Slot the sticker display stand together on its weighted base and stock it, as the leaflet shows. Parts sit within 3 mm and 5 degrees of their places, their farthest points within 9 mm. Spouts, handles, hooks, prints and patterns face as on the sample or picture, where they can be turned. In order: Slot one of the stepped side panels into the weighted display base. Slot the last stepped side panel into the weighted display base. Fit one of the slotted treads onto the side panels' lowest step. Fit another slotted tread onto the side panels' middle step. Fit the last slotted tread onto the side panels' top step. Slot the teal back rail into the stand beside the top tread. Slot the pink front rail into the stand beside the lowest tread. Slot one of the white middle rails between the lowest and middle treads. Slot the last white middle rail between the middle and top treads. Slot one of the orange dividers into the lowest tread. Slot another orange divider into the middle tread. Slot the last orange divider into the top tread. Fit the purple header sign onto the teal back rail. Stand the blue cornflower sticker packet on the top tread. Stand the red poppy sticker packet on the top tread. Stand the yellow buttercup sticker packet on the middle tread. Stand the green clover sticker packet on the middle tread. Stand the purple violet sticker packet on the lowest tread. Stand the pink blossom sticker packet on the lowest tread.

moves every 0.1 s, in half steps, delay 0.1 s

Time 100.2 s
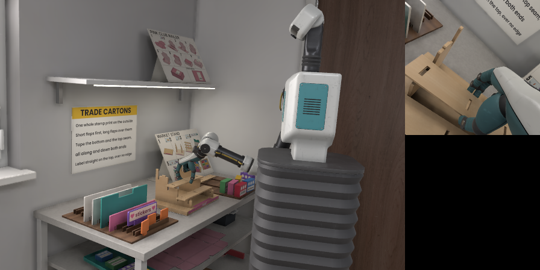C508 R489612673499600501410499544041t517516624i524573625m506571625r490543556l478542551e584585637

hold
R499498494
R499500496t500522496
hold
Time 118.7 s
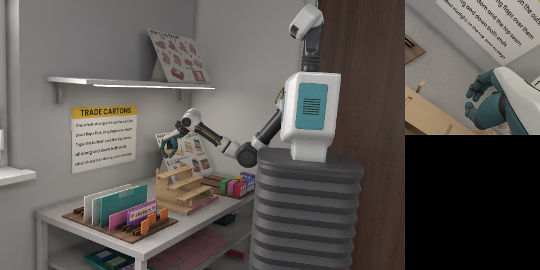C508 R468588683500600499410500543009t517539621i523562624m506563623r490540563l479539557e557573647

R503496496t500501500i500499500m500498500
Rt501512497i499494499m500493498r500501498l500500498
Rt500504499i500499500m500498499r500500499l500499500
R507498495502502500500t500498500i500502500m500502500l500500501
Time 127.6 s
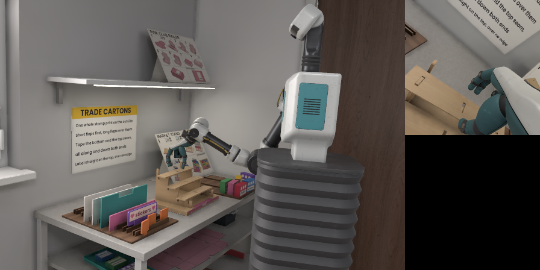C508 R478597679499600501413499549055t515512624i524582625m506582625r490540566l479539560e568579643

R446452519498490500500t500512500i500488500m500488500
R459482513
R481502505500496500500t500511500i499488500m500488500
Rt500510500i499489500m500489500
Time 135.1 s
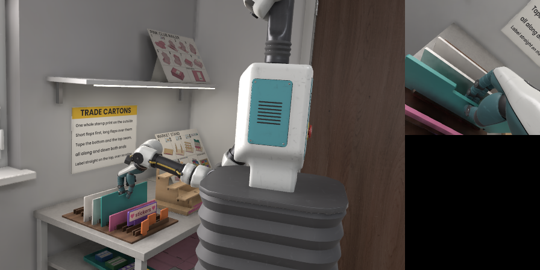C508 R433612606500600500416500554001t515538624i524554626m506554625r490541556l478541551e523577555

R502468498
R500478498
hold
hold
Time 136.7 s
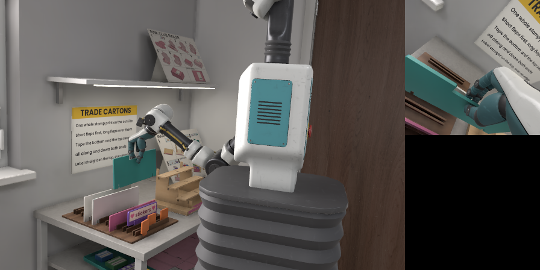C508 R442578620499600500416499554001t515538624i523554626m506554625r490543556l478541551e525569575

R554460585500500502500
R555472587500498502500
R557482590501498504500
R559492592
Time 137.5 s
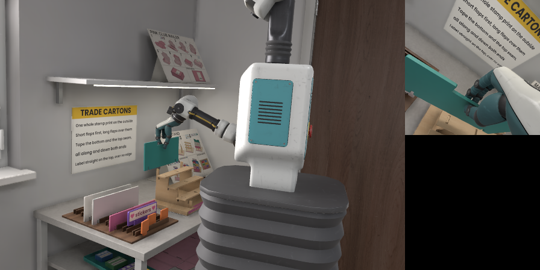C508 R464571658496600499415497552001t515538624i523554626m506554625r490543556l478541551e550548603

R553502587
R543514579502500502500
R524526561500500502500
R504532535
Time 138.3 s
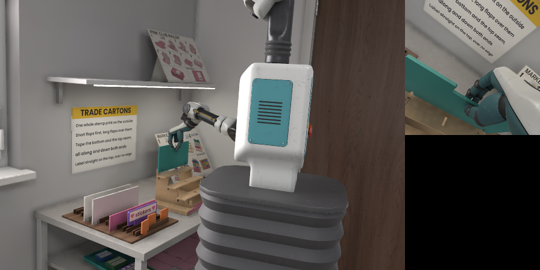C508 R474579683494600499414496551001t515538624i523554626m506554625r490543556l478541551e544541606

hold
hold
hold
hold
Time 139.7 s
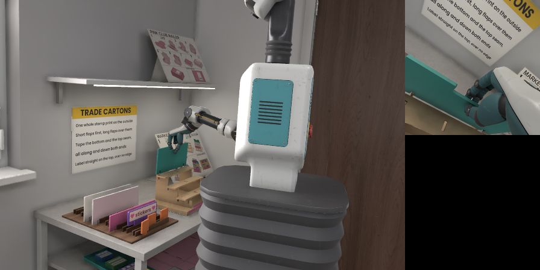C508 R473581683488599503414489551001t515538624i523554626m506554625r490543556l478541551e547542606

R498508498497500495500
R498510498497500493500
R497512495
R499512496
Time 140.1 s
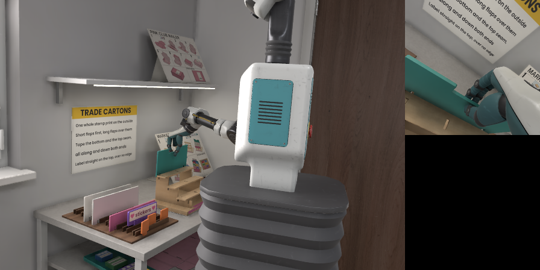C508 R473584684492600501414493551001t515538624i523554626m506554625r490543556l478541551e543542605

R501512496500500498500
R503516494
R503518494
hold
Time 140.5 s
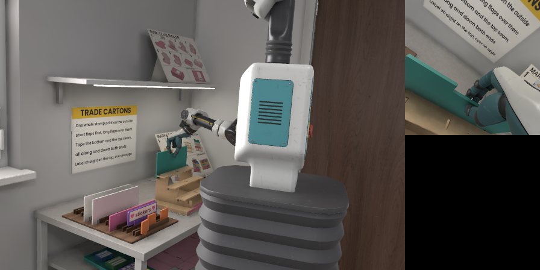C508 R472586684492600501414493551001t514538624i523554626m506554625r490543556l478541551e541543605

R501510496
hold
hold
R501506494t501518494i498490496m500492497
R501510496498500500500t502521492i498488495m500490496
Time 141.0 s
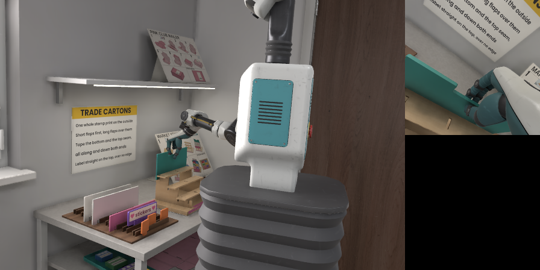C508 R473587684493600501414493551001t514538624i523554626m506554625r490543556l478541551e541543605

R501516496t502521491
R501520494i497488495m499490495
R499522492
R499524492
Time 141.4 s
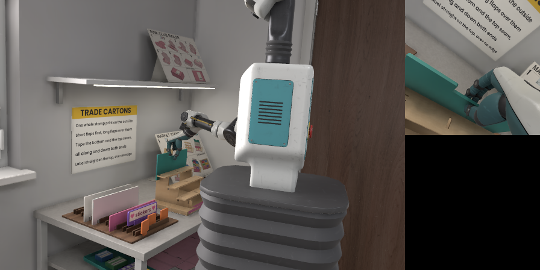C508 R473589684492600501414493551000t515538624i525553626m507554625r490543556l478541551e540543604

R500522490
R498518487
R496512487
R496508487
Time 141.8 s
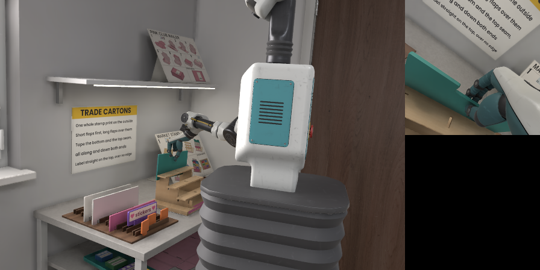C508 R473590685492600501414493551000t514539623i524553626m506554625r490543556l478541551e539543604

Rt504521492
hold
hold
R496510487505500497500t505524490i496487494m499489494
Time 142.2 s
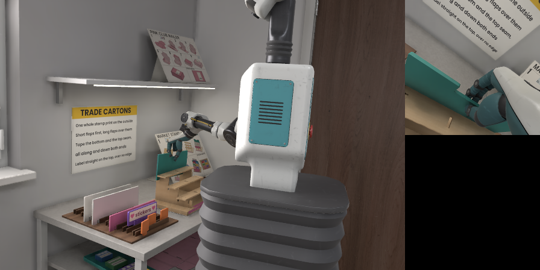C508 R473590685492600501414493551000t513538623i524553625m506554625r490543556l478541551e540543604

R495512485511500494500t505525489i496486494m499488494
R495520483509500496500
R497526485t506525489
Rt505526489
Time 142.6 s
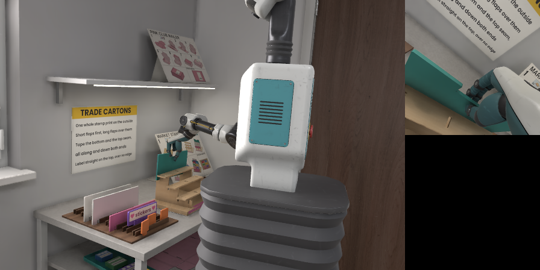C508 R473590684495600508414491551000t513539623i524553625m507554625r490543556l478541551e542546603

R496524487
R494524487
R494524489
hold
R496522487
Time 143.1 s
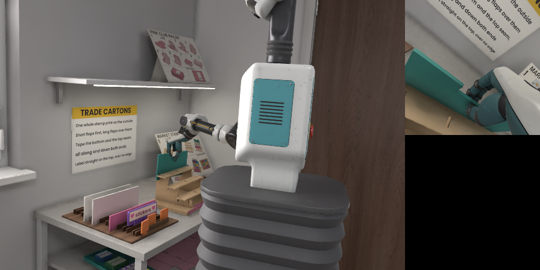C508 R473591684494600508414491551000t513539623i524553626m507554625r490543556l478541551e541546603

R496516487
R496508487
R496506487
hold
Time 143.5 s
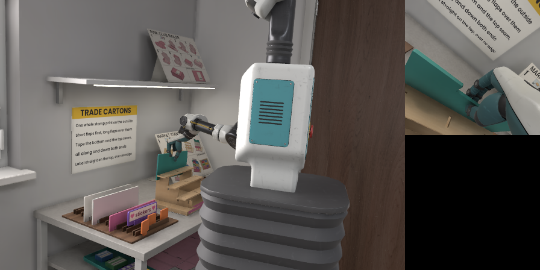C508 R473590684495600507414492551000t513539623i524553626m507554625r490543556l478541551e542546603

R496508487
hold
R496508489498500498500t505528487i496485493m498486492
R496508487505500495500t506529485i496484492
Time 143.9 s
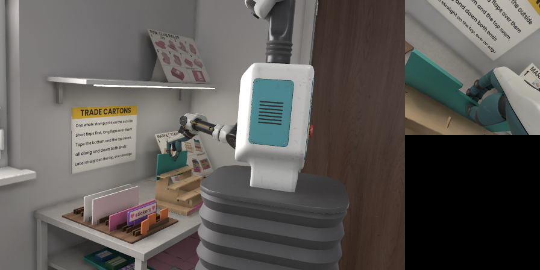C508 R473590684495600507414492551000t513539623i524553626m507554625r490543556l478541551e542546603

R497508485511500494500t506530485i495483492m499485491
R497514485
R498520487502500498500
R498528487
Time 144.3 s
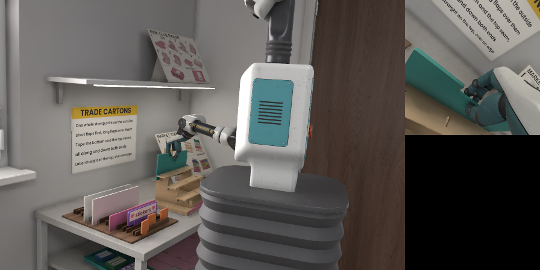C508 R473590684498599513415491551000t513538623i529552625m507554625r490543556l478541551e544548602

R498532487
Ri492486493m497486492
R499530486
R496530487
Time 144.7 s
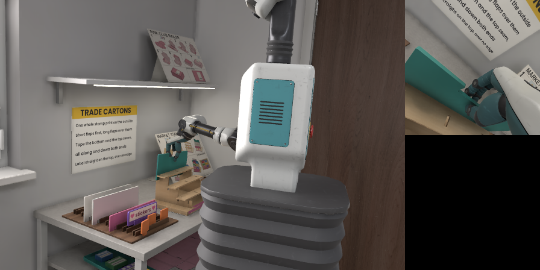C508 R473591684497599515415490551000t513539623i528553625m508554625r490543556l478541551e543548602

R494528489
hold
R496526487
R498516487
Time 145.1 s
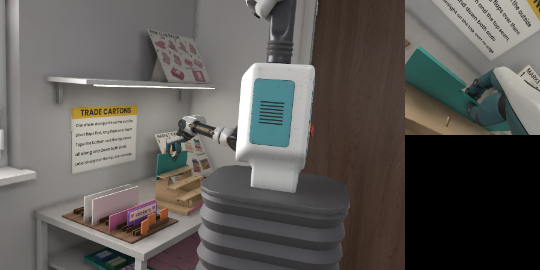C508 R473591684497599515415490551000t512539623i526553625m509554625r490543556l478541551e543548602

R498506487
R496506487
R496506487
hold
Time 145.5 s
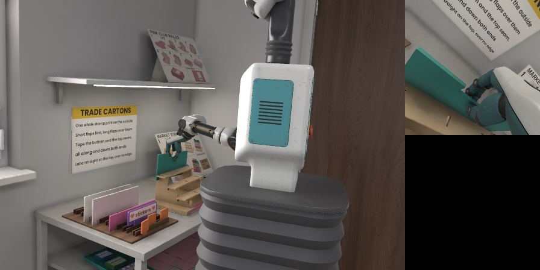C508 R473591684498599514415491551000t513539623i527553625m509554625r490543556l478541551e544548602

hold
R496508487505500497500
R495510485511500494500
R495516485509500494500
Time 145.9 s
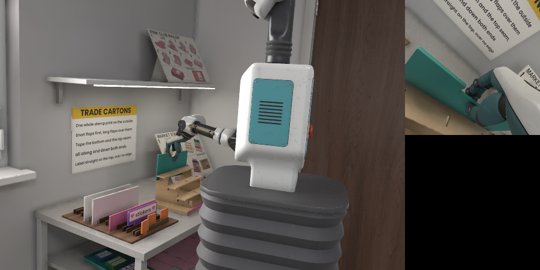C508 R473591684499599517415491552000t513539623i527553625m509554625r490543556l478541551e544549602

R496524487
R498530489
R498536489
R498536487
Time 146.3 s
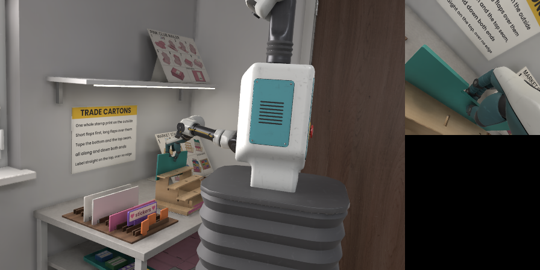C508 R473591684501598521415489552000t512539623i526553625m509554625r490543556l478541551e544551601

hold
R498534489
R496534489
hold
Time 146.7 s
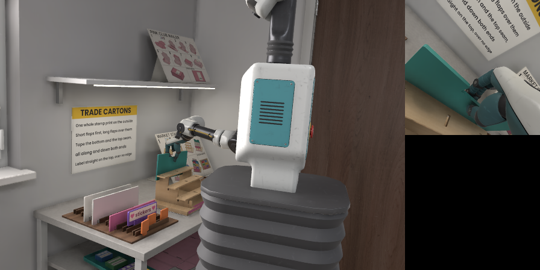C508 R473591683500598521415489551000t511539623i526553625m509554625r490543556l478541551e544551600

R498532489
R498526489
R498518489
R498512487
R498506487
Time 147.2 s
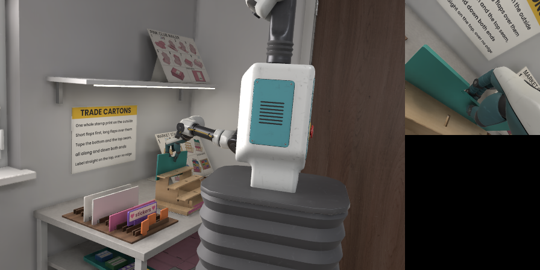C508 R473591683501598521415490552000t511539623i526553625m509554625r490543556l478541551e544551601

R498504487
hold
hold
R499498492t507527488i494486494m496487493
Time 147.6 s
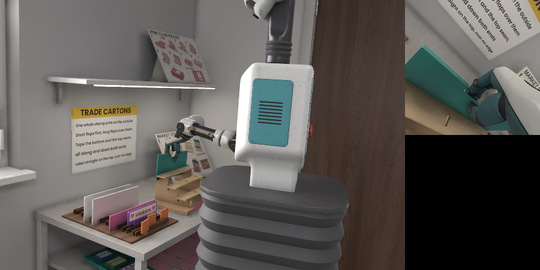C508 R473591683501598520415491552000t512539623i526553625m509554625r490543556l478541551e545551601

R501494494500500500500t506524490i494487495m496488494
R501494496t506523490i495487495m497488494
R502494498t506522491i496488495m499489494
R504494501t506521491
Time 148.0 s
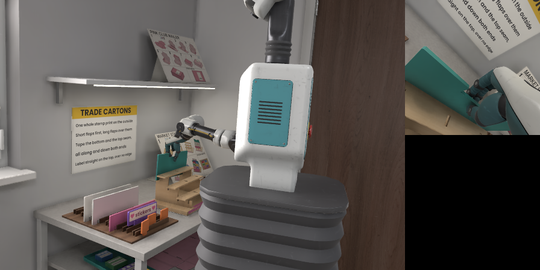C508 R472591683501598520415491552000t511539623i524553626m506555625r490543556l478541551e545551601

R504496503t506520492
R506496503
R506496503t505519492i497489495
R507496505m500490495
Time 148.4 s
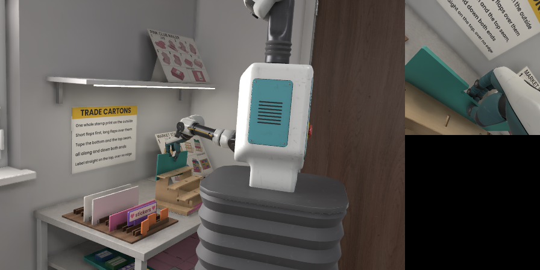C508 R473591684501598519415491552000t511539623i524553626m506555625r490543556l478541551e544550601

R505498505t504519493
R506500501i498489496
R504500499
hold
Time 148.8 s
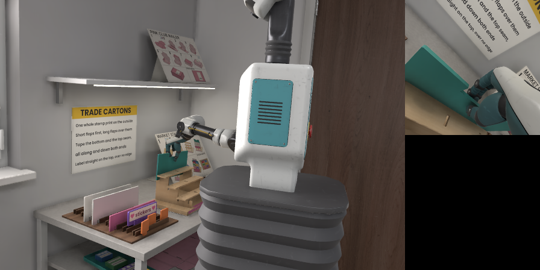C508 R473591684501598520415490552000t512539623i523554626m508554625r490543556l478541551e544550601

hold
R503498496
R501494494t502519492m498491495
R499492492
R499494492
hold
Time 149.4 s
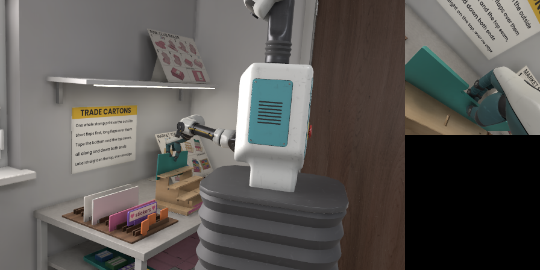C508 R473591684501598520415491552000t511539623i523554626m507555625r490543556l478541551e545550601

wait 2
Rt502518493i498490496
hold
R501496496
Rt501514495i498492497m499493496
R501496494t500505499i499497499m500497499
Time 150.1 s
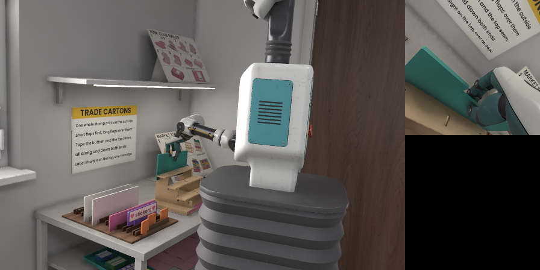C508 R473591684501598520415491552000t511539623i524554626m507555625r490543556l478541551e545550601

R503494492t500499500i500501500m500501500
Rt500497500i500503500m500503500
Rt500495500i500505500m500505500
Rt503494500i500508499m500506499r500498504l500500503
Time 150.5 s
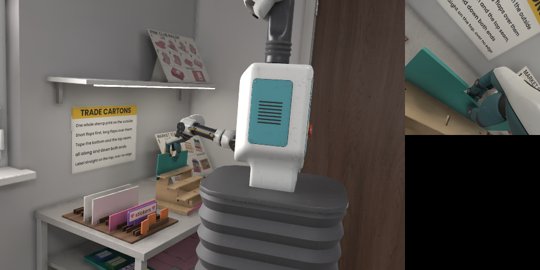C508 R473590683501598520415491552006t510536624i524556626m507557625r490543556l478541551e546550601

Rt504497501i500505500m500504500r500499503l500499503
Ri500502500m499501500r500498506l501498506
Rt502501500r500500504
R500492498r500500504l500500503
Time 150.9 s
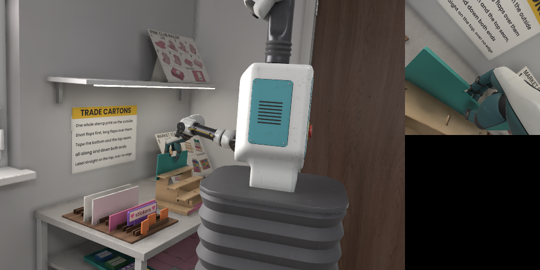C508 R473590683501598520415491552015t514532624i523562626m506562625r490541561l478540556e546550601

R501480496t501500500r500500502l500500502
R501464496r500500502
R503444496
R501430496r500500501l501500501
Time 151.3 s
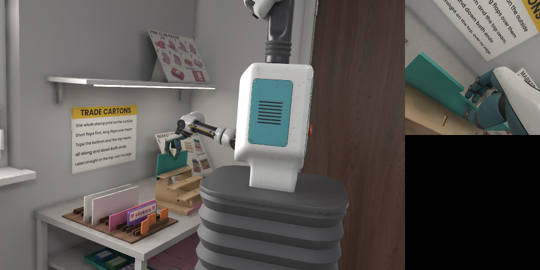C508 R473586683501598520415491552014t515532624i523562626m506561625r490541564l478539559e546549602

R497422491498500500500r500499501
R491426480496498501500t500505500i500494500m500495500r500499501
R476440453487496502500
R459462425480496500500t500505500i500494500m500495500
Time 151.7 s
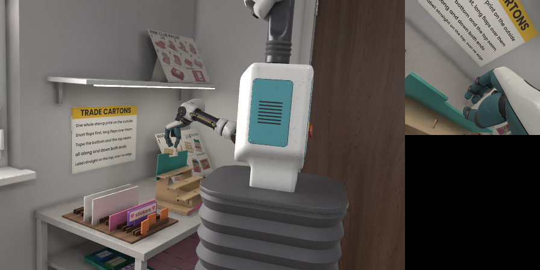C508 R472573681501598519415491551012t515533624i524560626m506560625r490540566l479539559e547545605

R448484414475496502500t500505500i500494500m500495500
R451502420477496502500t500504500i500494500m500495500
R469520446486496501500t500505500m500495500
R488528476t500503499i500496499m500498499
